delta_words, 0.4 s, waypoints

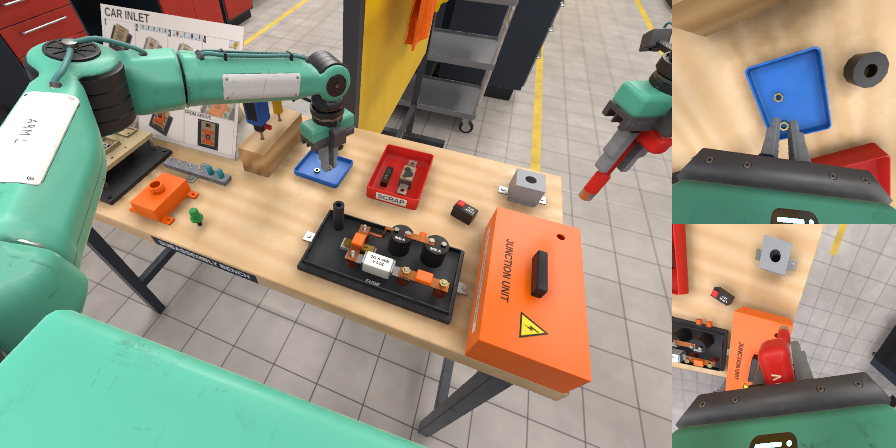R 430 328 394, 0 100 0, 100 0 5, 21. L -18 501 598, 0 100 0, 79 0 61, 12. Base. Camera 544, 0 77 64, 100 0 0

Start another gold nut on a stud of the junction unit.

R near 1 tipaway 0 close 21 L right 12 up 57 near 63 ccw 34 close 12 B500500500
